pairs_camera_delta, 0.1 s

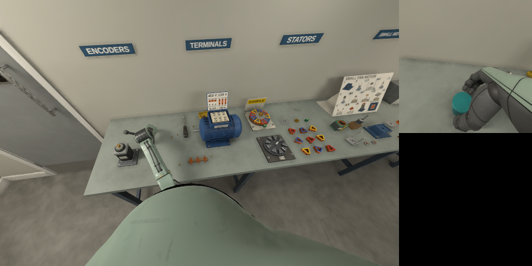R -372 26 930, -41 49 77, 22 -77 60, 68, tips 20 12 149, 31 99 150, 8 100 150, -13 49 80. Base. Camera 783, 0 -61 -79

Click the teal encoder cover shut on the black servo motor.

position x=-3 y=+4 z=+5 rotation rx=+0.4 ry=-0.4 rz=+0.3 grip=-8 thumb thumb_x=+0 thumb_y=+3 thumb_z=+0 index index_x=+0 index_y=-5 index_z=+0 middle middle_x=+0 middle_y=-5 middle_z=+0 ring ring_x=+0 ring_y=+0 ring_z=-1 | base forward=+0 left=+0 turn_left=+0.0
